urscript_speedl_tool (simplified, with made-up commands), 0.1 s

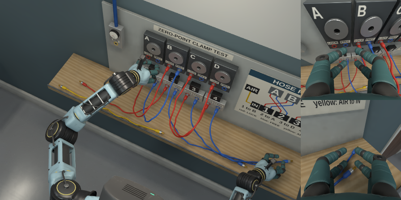R 568 1507 633, 73 40 55, 60 -1 -80, 17, tips 19 -17 131, 19 17 131, -19 17 131, -19 -17 131. L 29 1235 915, 49 53 69, 82 0 -58, 17, tips 19 17 131, 19 -16 131, -19 -17 131, -19 17 131. Base. Camera 1559, 2 85 53, 100 -2 0

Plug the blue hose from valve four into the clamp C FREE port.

right: speedl(in_tool([-0.004, 0.002, 0.094, 0.00, 0.00, 0.00]), a=5)
right: rq_move(216)
right: set_thumb([0.000, 0.000, 0.000])
right: set_index([0.000, 0.000, 0.000])
right: set_middle([0.000, 0.000, 0.000])
right: set_ring([0.000, 0.000, 0.000])
left: speedl(in_tool([0.000, 0.000, 0.000, 0.00, 0.00, 0.00]), a=5)
left: rq_move(216)
left: set_thumb([0.000, 0.000, 0.000])
left: set_index([0.000, 0.000, 0.000])
left: set_middle([0.000, 0.000, 0.000])
left: set_ring([0.000, 0.000, 0.000])
set_base([0.000, 0.000, 0.00])
